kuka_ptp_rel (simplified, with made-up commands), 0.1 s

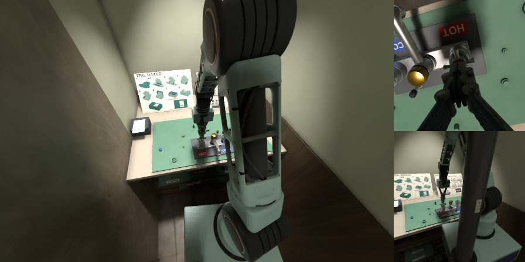R joints -20 25 -13 114 8 41 -5, 463 67 148, 1 0 -100, -12 99 0, 0. Torso joints 399. Base. Camera -4 129 712, 66 -5 -75, -8 -100 0

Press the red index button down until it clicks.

PTP_REL {A1 0.07, A2 0.27, A3 0.07, A4 0.01, A5 0.08, A6 -0.26, A7 -0.07}
